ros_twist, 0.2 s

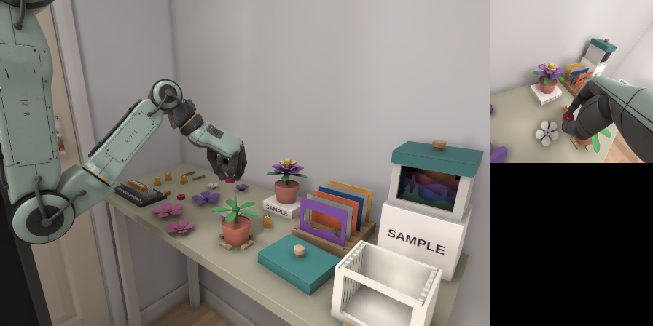R 430 155 150, 12 25 -96, 92 -40 1, 10, tips 20 37 149, 21 77 150, 8 54 76, -14 52 67. Base. Camera 347 -583 419, 16 94 -30, 98 -17 -1

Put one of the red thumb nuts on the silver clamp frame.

twist: {linear: {x: -0.198, y: 0.168, z: -0.047}, angular: {x: -0.01, y: 0.01, z: 0.68}}
gripper: {position: 0.000}
thumb: {thumb_x: 0.000, thumb_y: 0.000, thumb_z: 0.000}
index: {index_x: 0.000, index_y: 0.000, index_z: 0.000}
middle: {middle_x: 0.000, middle_y: 0.000, middle_z: 0.000}
ring: {ring_x: 0.000, ring_y: 0.000, ring_z: 0.000}
cmd_vel: {linear: {x: 0.000, y: 0.000}, angular: {z: 0.00}}
